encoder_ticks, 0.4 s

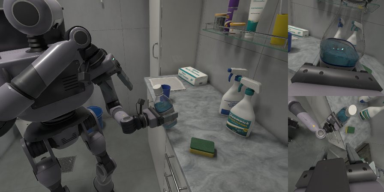R joints 90 -4 -59 87 -107 94 133, 414 127 1143, 25 44 -86, 67 57 48, 62. L joints 11 4 -20 99 -86 -89 -104, 464 357 964, 37 93 7, 92 -38 8, 73. Torso joints 387. Camera 833 -166 1398, -63 61 -49, 70 71 -3
3068,2002,1376,3043,834,3116,3564,62,2175,2092,1819,3177,1072,1041,869,73,387

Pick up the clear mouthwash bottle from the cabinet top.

3105,1928,1345,2943,813,3141,3637,62,2176,2054,1691,3143,993,1071,890,71,387
